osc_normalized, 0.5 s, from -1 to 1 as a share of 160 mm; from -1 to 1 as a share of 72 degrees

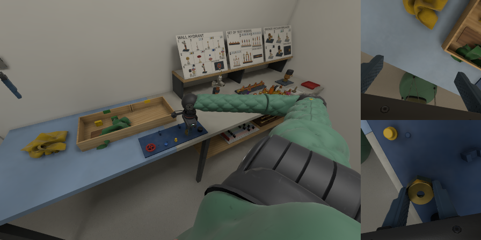R 506 -471 826, 0 0 -100, 91 -41 0, 35. L 857 158 1146, 0 0 -100, 0 -100 0, 110. Head -42 41. Camera 124 -60 1410, 56 -50 -66, -67 -74 0

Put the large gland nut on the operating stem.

[0.073, -0.213, 0.289, -0.005, 0.001, 0.070, 0.54, -0.001, 0.004, 0.000, 0.000, 0.000, 0.000, -1.00, 0.000, 0.000]
